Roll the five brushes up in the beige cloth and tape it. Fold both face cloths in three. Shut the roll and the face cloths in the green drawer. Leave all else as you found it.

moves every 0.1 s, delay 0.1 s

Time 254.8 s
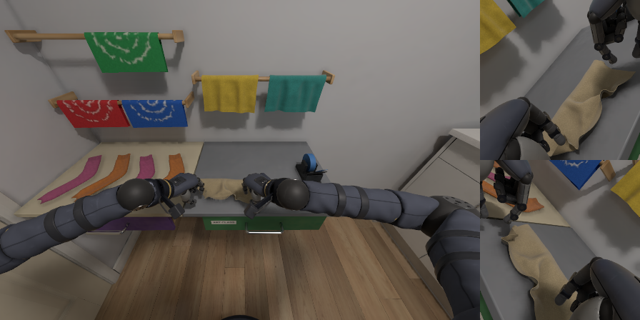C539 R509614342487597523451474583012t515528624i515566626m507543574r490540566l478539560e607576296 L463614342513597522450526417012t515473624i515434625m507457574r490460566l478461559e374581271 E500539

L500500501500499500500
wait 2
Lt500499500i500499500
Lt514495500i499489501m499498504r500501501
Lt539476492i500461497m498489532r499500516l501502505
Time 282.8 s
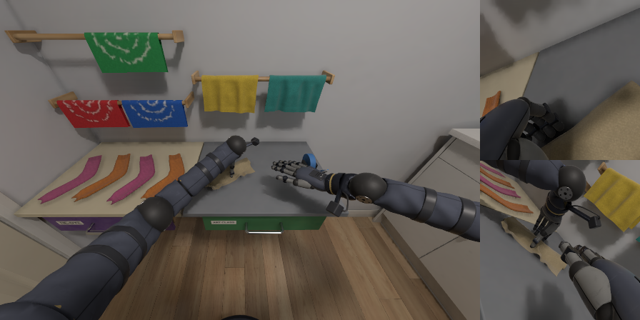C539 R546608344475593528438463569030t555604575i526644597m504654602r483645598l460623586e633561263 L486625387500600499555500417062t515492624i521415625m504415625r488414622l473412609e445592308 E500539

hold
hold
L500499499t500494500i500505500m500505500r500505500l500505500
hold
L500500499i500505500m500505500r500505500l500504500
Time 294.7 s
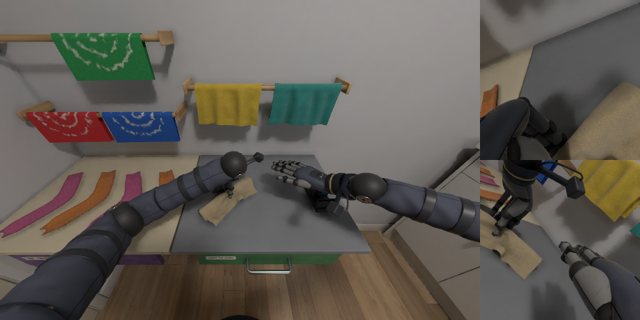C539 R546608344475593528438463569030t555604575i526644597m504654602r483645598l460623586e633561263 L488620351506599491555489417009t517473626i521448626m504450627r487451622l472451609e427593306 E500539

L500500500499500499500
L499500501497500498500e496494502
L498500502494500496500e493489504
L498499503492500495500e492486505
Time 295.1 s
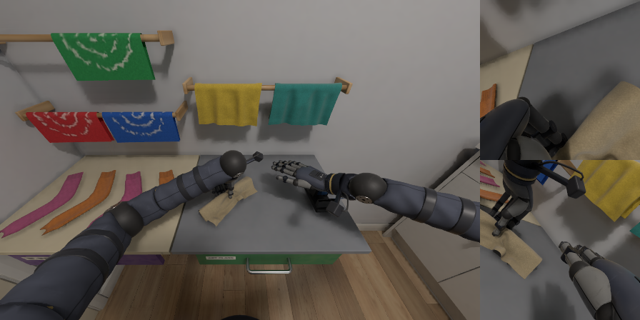C539 R546608344475593528438463569030t555604575i526644597m504654602r483645598l460623586e633561263 L488620351508599488554486417009t517473626i521448626m504450627r487451622l472451609e426591307 E500539

L498498502491500494500e492487504
L498498503490500493500e492486504
L498499503490500492500e492487503
L498499503490500493500e493488503
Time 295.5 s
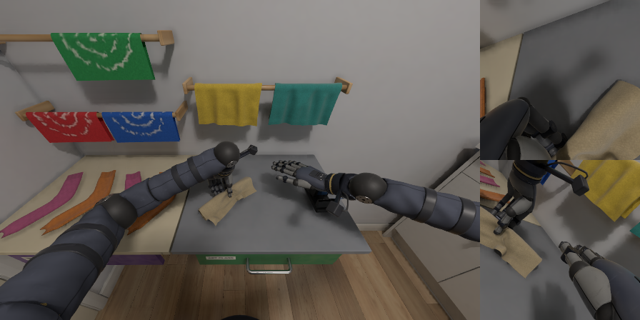C539 R546608344475593528438463569030t555604575i526644597m504654602r483645598l460623586e633561263 L487620352517595474552469421008t517473626i521448626m504450627r487451622l472451609e422585308 E500539

L498499504490500493500e494488503
L497500504489500493500e495488503
L496500504489500493500e495489502
L496501504490500493500e497494501
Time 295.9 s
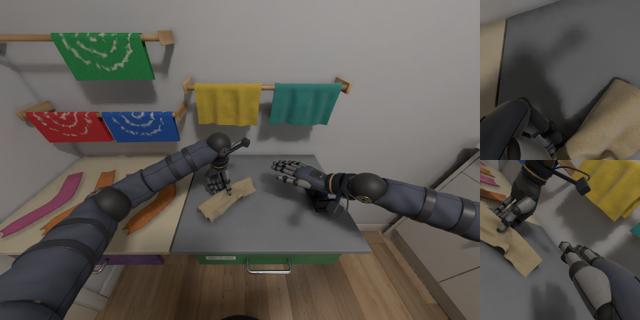C539 R546608344475593528438463569030t555604575i526644597m504654602r483645598l460623586e633561263 L487620353526587459548451427008t517473626i521448626m504450627r487451622l472451609e420580310 E500539

L497501505490500493500
L498501504490499493500
L498502504490500493500
L497503505490500493500
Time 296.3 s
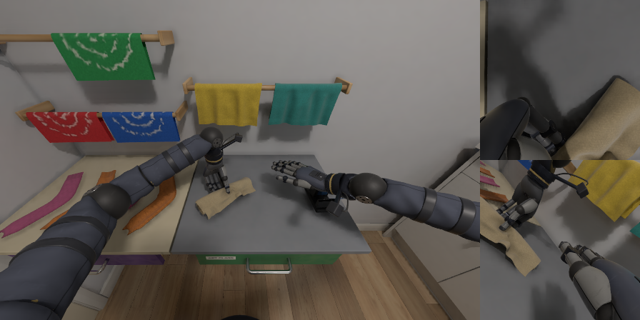C539 R546608344475593528438463569030t555604575i526644597m504654602r483645598l460623586e633561263 L486620354535577447543436436009t516473626i521447626m504450627r487451622l472451609e421580310 E500539

L496504505490500493500
L495504505490500493500
L496504506490500493500
L496504506490500493500
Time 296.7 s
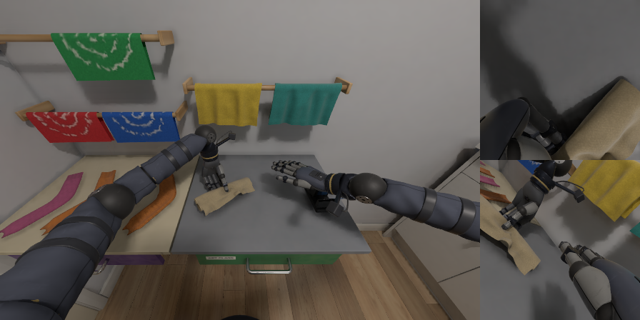C539 R546608344475593528438463569030t555604575i526644597m504654602r483645598l460623586e634561263 L485621356543564436535423447009t516473626i521447626m504450627r487451622l472451609e424581310 E500539

L495505507490500494500
L494505508491500494500
L495504507494500496500
L496502505497500498500
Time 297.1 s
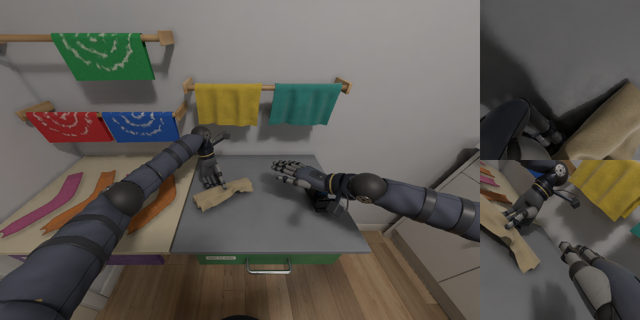C539 R546608344475593528438463569030t555604575i526644597m504654602r483645598l460623586e633561263 L483623359548549427527413459009t516473626i521447626m504450627r487451622l472451609e430580312 E500539

L498501503498499499500
hold
Lt501480494
hold
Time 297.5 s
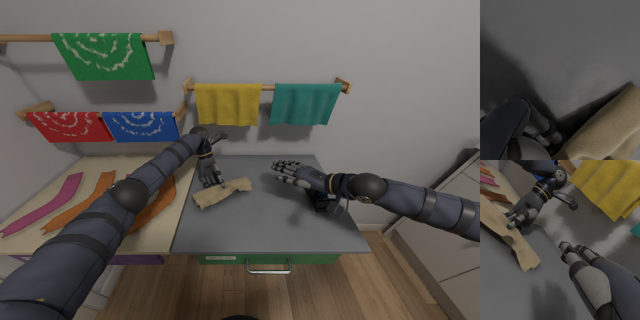C539 R546608344475593528438463569030t555604575i526644597m504654602r483645598l460623586e633561263 L482623360549547427526412461009t516473626i521447626m504450627r487451622l472451609e431579312 E500539

hold
hold
hold
hold
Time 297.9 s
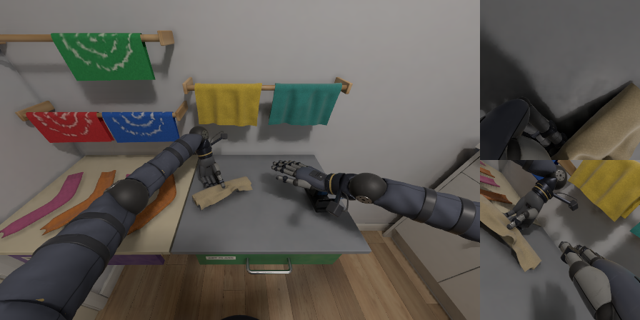C539 R546608344475593528438463569030t555604575i526644597m504654602r483645598l460623586e634561263 L482623360549547427526412461009t516473625i521448626m504450627r487451622l472451609e431579312 E500539

hold
hold
hold
hold
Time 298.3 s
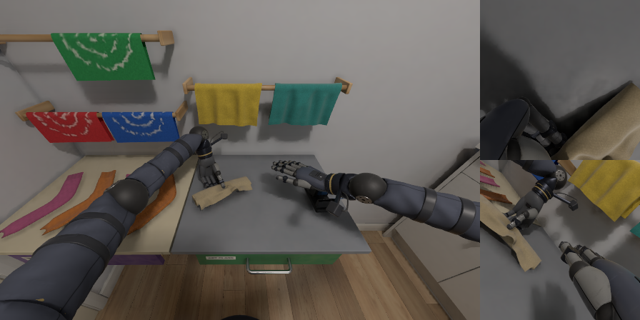C539 R546608344475593528438463569030t555604575i526644597m504654602r483645598l460623586e633561263 L482623360549547427526412461009t516473625i521448626m504450627r487451622l472451609e431579312 E500539

hold
hold
hold
hold
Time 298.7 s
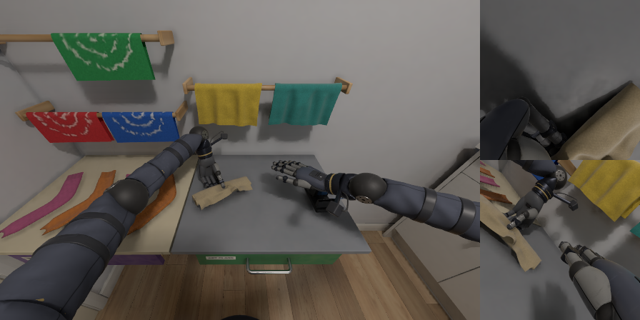C539 R546608344475593528438463569030t555604575i526644597m504654602r483645598l460623586e633561263 L482623360549547427526412461009t516473625i521447626m504450627r487451622l472451609e431579312 E500539

hold
hold
hold
hold
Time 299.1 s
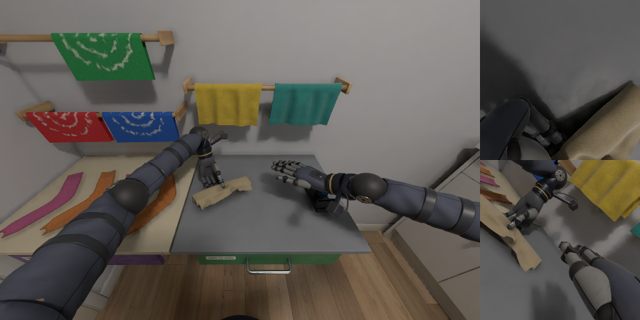C539 R546608344475593528438463569030t555604575i526644597m504654602r483645598l460623586e633561263 L482623360549547427526412461009t516473625i521447626m504450627r487451622l472451609e431579312 E500539

hold
hold
hold
hold
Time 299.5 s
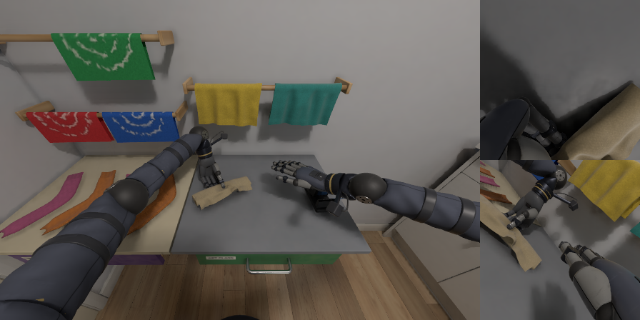C539 R546608344475593528438463569030t555604575i526644597m504654602r483645598l460623586e633561263 L482623360549547427526412461009t516473625i521447626m504450627r487451622l472451609e431579312 E500539

hold
hold
hold
hold
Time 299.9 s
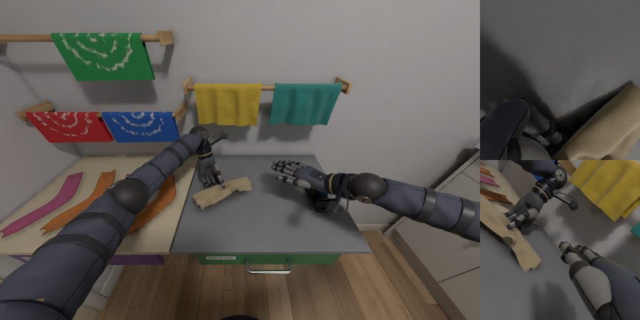C539 R546608344475593528438463569030t555604575i526644597m504654602r483645598l460623586e633561263 L482623360549547427526412461008t516473625i521447626m504451627r487451622l472451609e431579312 E500539

hold
hold
hold
hold
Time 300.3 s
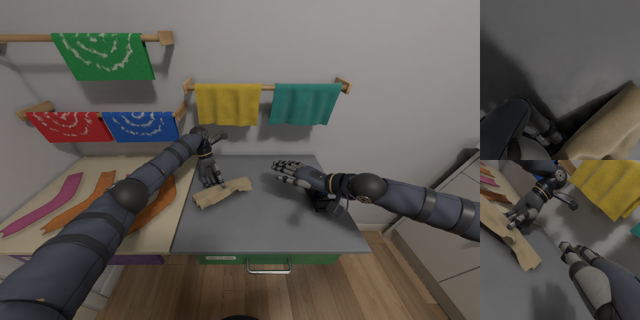C539 R546608344475593528438463569030t555604575i526644597m504654602r483645598l460623586e633561263 L482623360549547427526412461008t516473625i521447626m504451627r487451622l472451609e431579312 E500539

hold
hold
hold
hold
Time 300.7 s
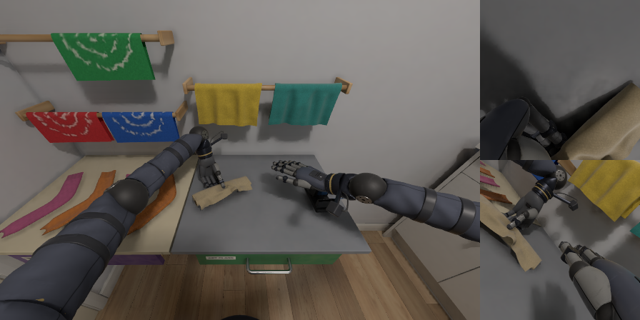C539 R546608344475593528438463569030t555604575i526644597m504654602r483645598l460623586e633561263 L482623360549547427526412461008t516472625i521447626m504451627r487451622l472451609e431579312 E500539

hold
hold
hold
hold
